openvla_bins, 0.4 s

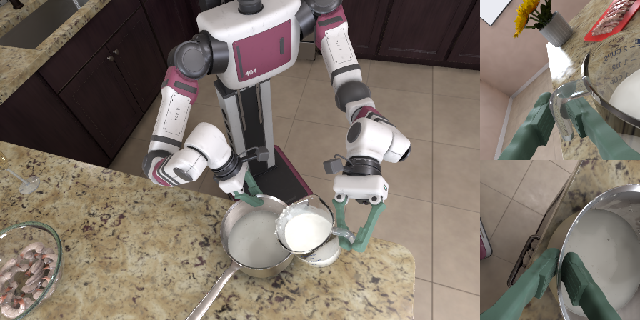R 42 95 737, 54 63 56, -15 72 -67, 2. L 198 146 529, -26 91 -32, -74 3 67, 5. Camera 739, -13 -57 -81

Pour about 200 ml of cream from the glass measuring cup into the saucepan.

128 128 128 128 128 128 1 132 132 131 152 85 154 0
